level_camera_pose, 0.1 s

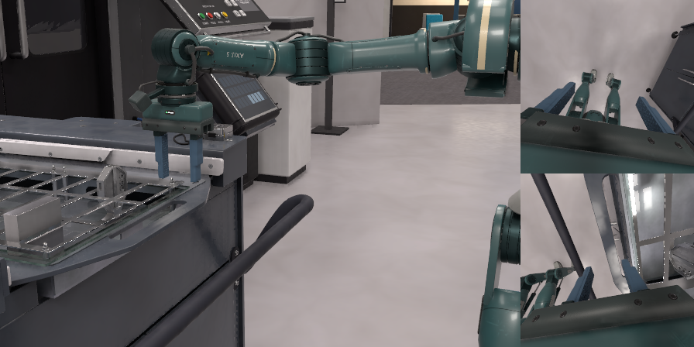R -139 287 1102, -1 100 0, -92 -1 39, 52. L 486 144 854, 0 100 0, -93 0 37, 110. Camera 411, 0 25 97, 100 0 0
R465572526499600500408499539052 L621536463500600500407500537110

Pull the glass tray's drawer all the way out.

R465573526499600500408499539052 L621536464
